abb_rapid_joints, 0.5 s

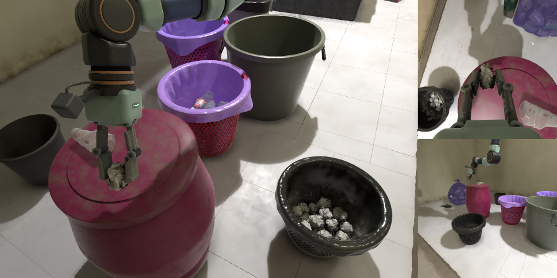R joints 17 0 99 19 -74 144, 437 -55 514, 48 18 -86, 31 -95 -3, 34. Torso joints 19. Camera 580 222 849, -58 -38 -72, -49 87 -6
MoveAbsJ [16.8,-0.5,98.7,19.1,-73.8,144.0], vmax, fine, tool0;
g_MoveTo 33.9;
Set_torso [19.4];

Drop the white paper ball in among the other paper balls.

MoveAbsJ [2.0,-9.2,104.6,19.5,-71.3,149.5], vmax, fine, tool0;
g_MoveTo 29.8;
